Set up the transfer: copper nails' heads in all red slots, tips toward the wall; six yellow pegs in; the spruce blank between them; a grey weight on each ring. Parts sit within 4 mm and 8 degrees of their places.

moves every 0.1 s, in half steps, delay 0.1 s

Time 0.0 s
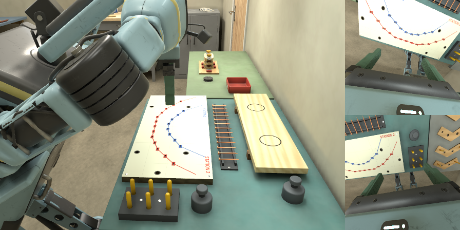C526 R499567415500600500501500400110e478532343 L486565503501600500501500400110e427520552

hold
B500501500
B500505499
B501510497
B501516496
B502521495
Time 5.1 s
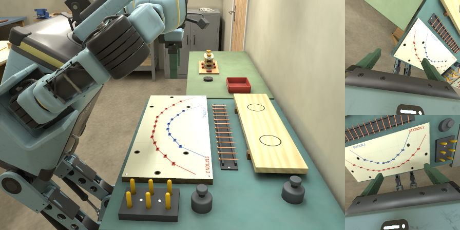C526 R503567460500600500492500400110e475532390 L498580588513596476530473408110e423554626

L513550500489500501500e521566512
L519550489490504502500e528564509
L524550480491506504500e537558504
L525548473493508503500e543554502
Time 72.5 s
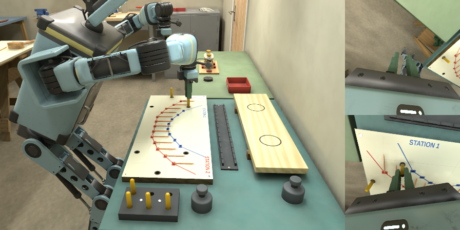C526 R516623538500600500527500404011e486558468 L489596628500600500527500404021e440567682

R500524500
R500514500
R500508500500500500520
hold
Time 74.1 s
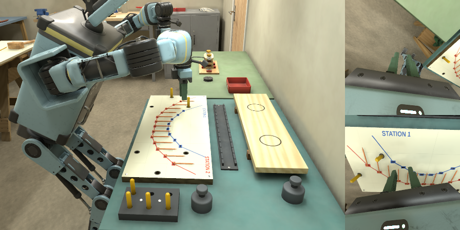C526 R508614513501600501515500401031e477552443 L489596628500600500527500404021e440567682

R467502398498518501500
R469500397500520500500
R467500396501520502500
R467500396499520503500e428506417
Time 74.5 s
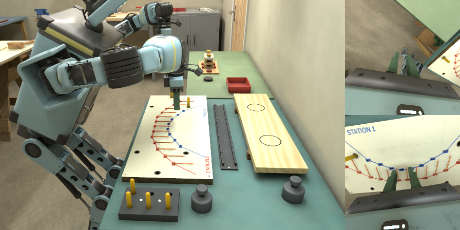C526 R501615491500600501500501400031e465554423 L489596628500600500527500404021e440567682

R467500396498522501500e422506424
R467500398498522501500e420516429
R468500400498520501500e419522436
R470500399500520500500e413524442
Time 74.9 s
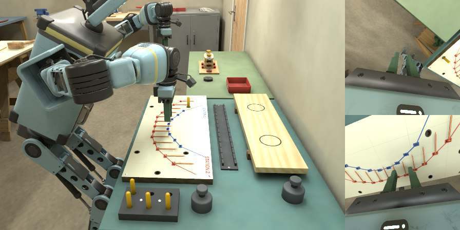C526 R494615468500600500484500401031e447557407 L489596628500600500527500404021e440567682

R469500397500522500500
R467500396498522501500
R467498398498520501500
R468500400500520500500
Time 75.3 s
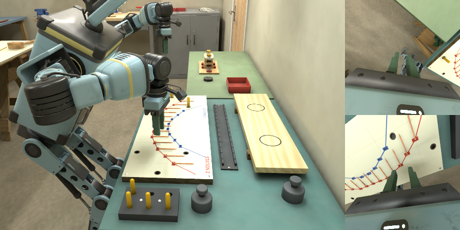C526 R486615446500600500468500405031e427564397 L489596628500600500527500404021e440567682

R469500397500518500500
R469500397498518501500
R467500398498516501500
R467500398498514501500
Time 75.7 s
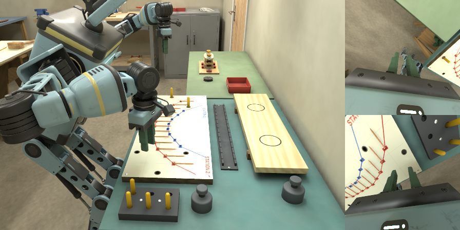C526 R479615423500600500456500410031e409572394 L489596628500600500527500404021e440567682

R468502400500514500500
R474504413500512500500
R479508428498508501500
R487512453
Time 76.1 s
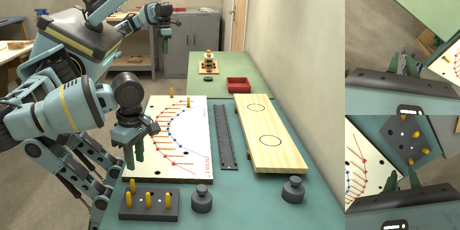C526 R473616404500600501448500414031e398577394 L489596628500600500527500404021e440567682

R492516473
R497514488
R499510498
hold
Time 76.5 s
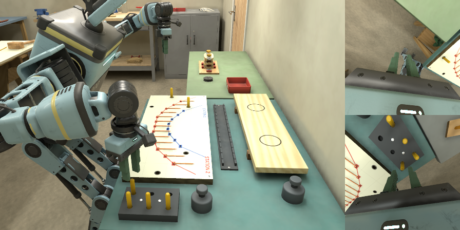C526 R472618400500600500448500414031e396578394 L489596628500600500527500404021e440567682

hold
hold
R500514500
R500528500
R500532500
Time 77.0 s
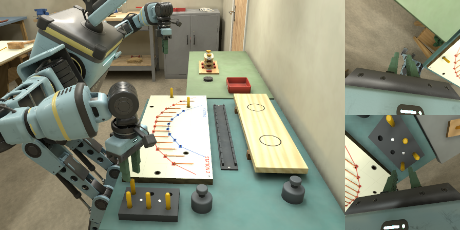C526 R472621400500600500448500415031e396578394 L489596628500600500527500404021e440567682

R500528500
R500522500
R500514500
R500506500
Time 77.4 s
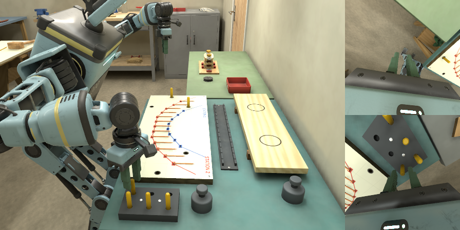C526 R472626400500600500448500414031e395578394 L489596628500600500527500404021e440567682

hold
hold
R500500500500500500470
hold
hold
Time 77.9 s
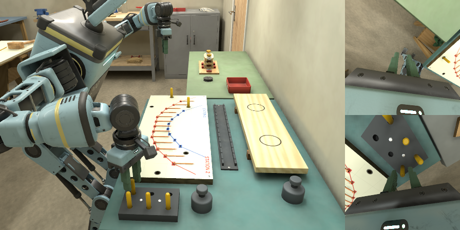C526 R472627400500600500448500414022e395578394 L489596628500600500527500404021e440567682

hold
hold
hold
R500492500
R500480500
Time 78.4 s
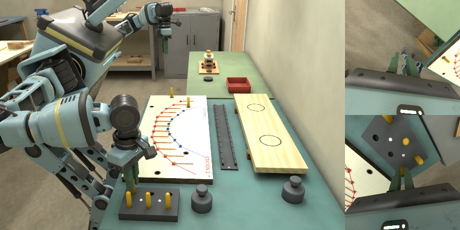C526 R472627400500600500448500414011e395578394 L489596628500600500527500404021e440567682

R502462508
R501446522500498500500
R502446546500492500500
R501466577500488500500
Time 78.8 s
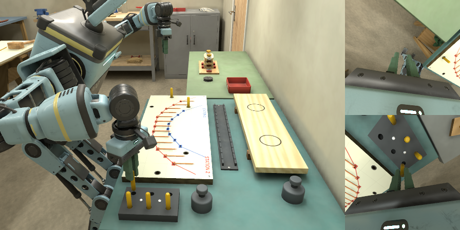C526 R472617404500600500449500414011e397577394 L489596628500600500527500404021e440567682

R502484598500486500500
R501496606501484502500
R501500606503480501500
R501502606503478501500
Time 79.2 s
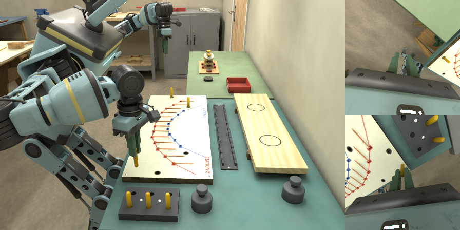C526 R472614425500600499460499408011e405574393 L489596628500600500527500404021e440567682

R501500606502478499500e560474505 Le499500498
R502500607500478500500e569466510
R503500605500476500500e578462514
R503500605501474502500
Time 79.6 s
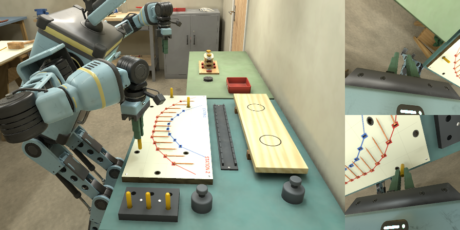C526 R473614448500600499476499403011e421567395 L489596628500600500527500404021e440568682

R502500603503474501500
R501500606502474499500
R501500606502476499500e597460551
R503500605503476501500e598462562
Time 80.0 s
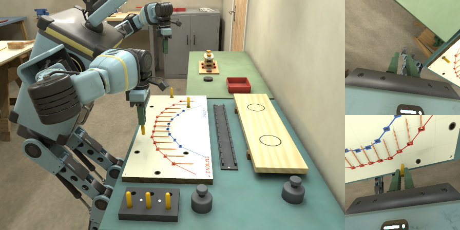C526 R474614471500600499496499400011e442559404 L489596628500600500527500404021e440568682

R503500605501474502500e598466571
R504500607502474499500e594470582
R503500605502476499500e586476588
R503500605502478499500e578480594
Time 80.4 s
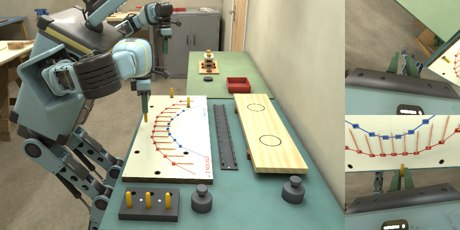C526 R474614494500600500515500401011e463552422 L489596628500600500527500404021e440568682

R503500605502480499500e570484602
R503498605500480500500e562486603
R503500605500480500500e553490603
R503502605502482499500e544498603
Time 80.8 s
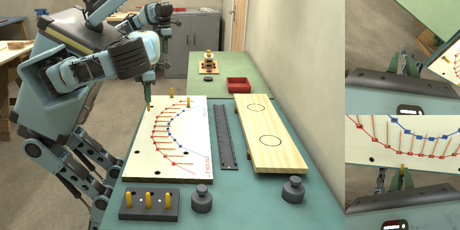C526 R475614518500600499530499405011e477549445 L489596628500600500527500404021e440568682

R503504596502486499500e534500595
R502510583500490500500e526504583
R501516559500494500500e516506561
R501520535502496499500
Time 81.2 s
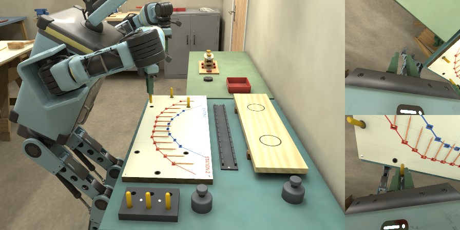C526 R475616537500600499539499408011e483549463 L489596628500600500527500404021e440568682

R501518515
R500512504
R500506500
R500502500
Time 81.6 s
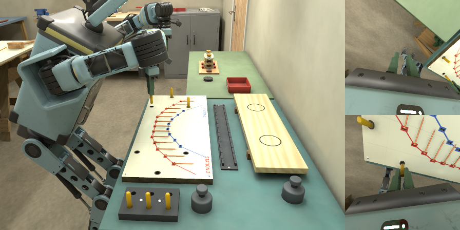C526 R476619541500600500540500408011e484551465 L489596628500600500527500404021e440568682

hold
hold
R498510501
R497518499
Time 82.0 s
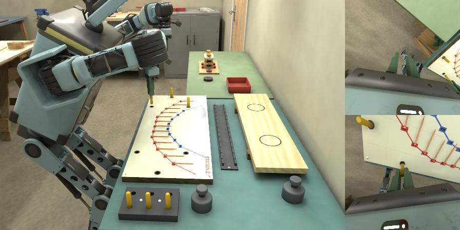C526 R475620541500600500540500408011e484551465 L489596628500600500527500404021e440568682

R497522499
R500522500
R500524500
R500522500
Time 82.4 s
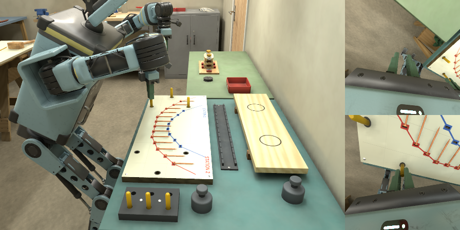C526 R475625541500600500540500408011e485554466 L489596628500600500527500404021e440568682

R500514500
R500506500500500500520
R500502500
hold
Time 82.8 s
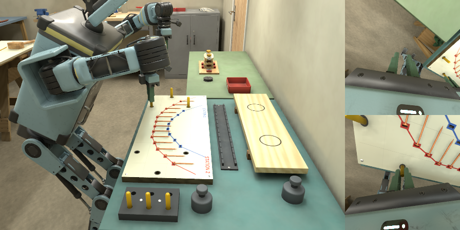C526 R475627541500600500540500408025e485555466 L489596628500600500527500404021e440568682

hold
R500498500
R500486500
R501472497
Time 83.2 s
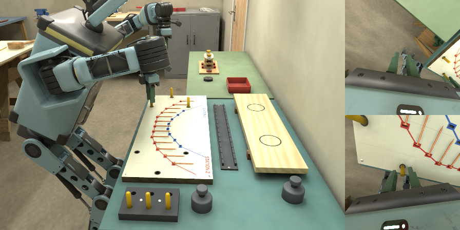C526 R475626541500600500540500408031e485555466 L489596628500600500527500404021e440568682

R502456486500502500500
R504446467500506500500e483466459
R509456434500510500500e476472430
R513476405498512501500e470490404
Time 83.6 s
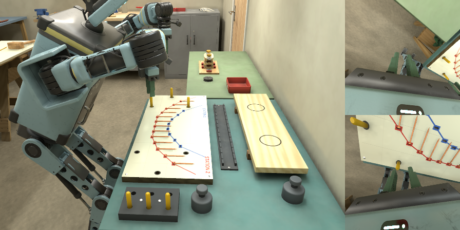C526 R476616533501600500536500407031e481549457 L489596629500600500527500404021e440568682

R514490394501514502500e461502394
R516498393500516500500
R514500394498516501500
R514500394498518501500
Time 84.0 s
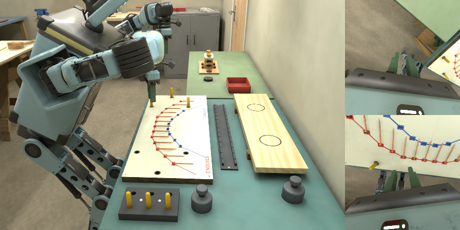C526 R479615509500600500526500403031e471551433 L489596628500600500527500404021e440568682

R515500396500520500500e432512408
R516500393500520500500
R515500396498520501500
R514500394498522501500
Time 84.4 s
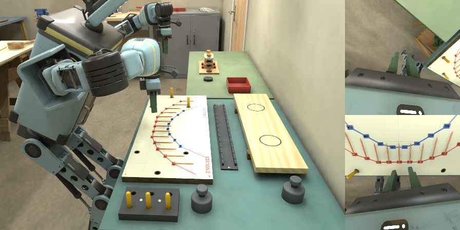C526 R482615486500600501510501401031e456556414 L489596628500600500527500404021e440568682

R517500395499522498500e421522440
R516500393499522498500e420522447
R517500395498522501500e426524455
R516502393498524501500e429528463
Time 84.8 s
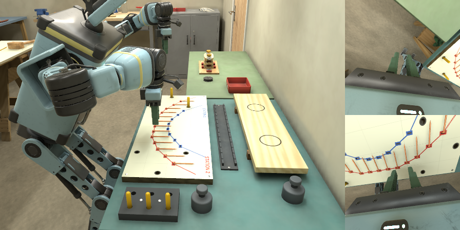C526 R486615462500600501493501400031e438561402 L489596628500600500527500404021e440568682

R517500395498522501500e438524472
R515498396500522500500e443522478
R514500394499522498500e448522483
R516500393497520499500e456516487
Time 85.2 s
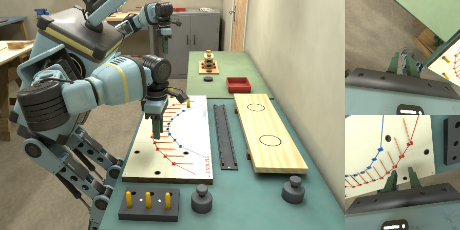C526 R489615439500600501476501403031e425566396 L489596628500600500527500404021e440568682

R517500395498520501500
R517500395500520500500
R514500394499518498500
R515500396497516499500
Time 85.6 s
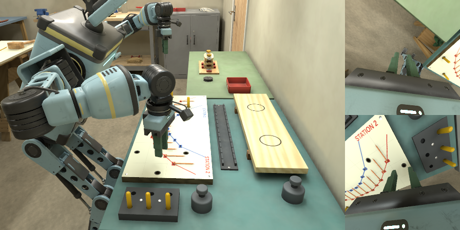C526 R492615416500600501462501407031e418569395 L489596628500600500527500404021e440568682

R517500395498514501500
R516500397498514501500
R515504409497512499500
R511508426499508498500
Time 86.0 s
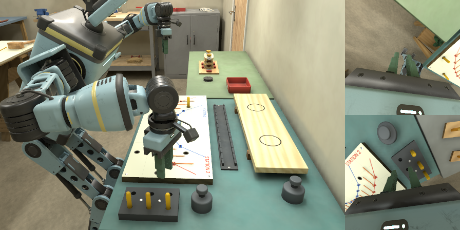C526 R494615393500600500453500412031e418570395 L489596628500600500527500404021e440568682

R510512451e506496504
R505516473e505494502
R504514489
R501510497
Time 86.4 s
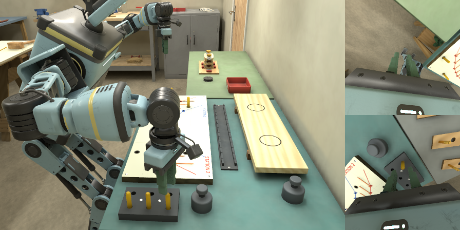C526 R496618386500600501452501412031e420569395 L489596628500600500527500404021e440568682

hold
hold
hold
R501512502
R501526502
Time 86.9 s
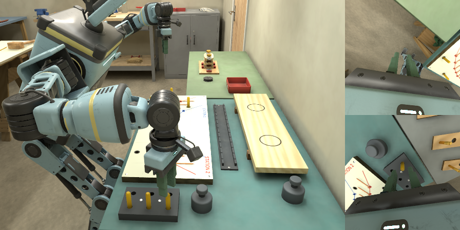C526 R496619386500600500452500412031e419570395 L489596628500600500527500404021e440568682

R498532501
R500530500
R500522500
R500514500
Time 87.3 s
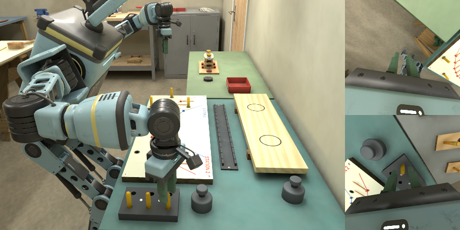C526 R496625386500600500452500412031e419571395 L489596628500600500527500404021e440568682

hold
R500502500
R500500500500500500470
hold
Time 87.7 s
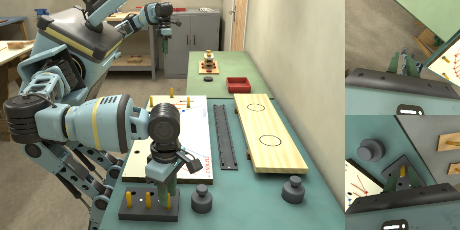C526 R496627386500600500452500412031e419571395 L489596628500600500527500404021e440568682

hold
hold
R500498500
R500486500
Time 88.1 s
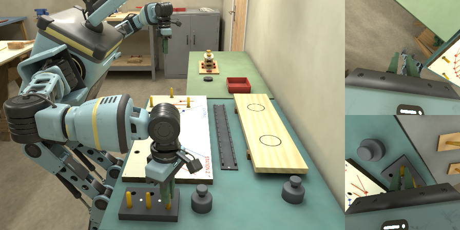C526 R496626386500600500452500412011e419571395 L489596628500600500527500404021e440568682

R501472502
R504454514500498500500
R507444530500496500500
R513456556498494501500
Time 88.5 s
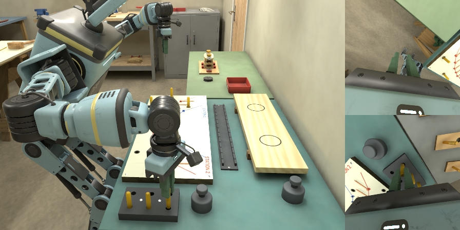C526 R496619388500600500453500412011e420570395 L489596628500600500527500404021e440568682

R517476578500490500500
R520492588501486502500
R520498588501486502500e531484510
R520500588500486500500e531484510
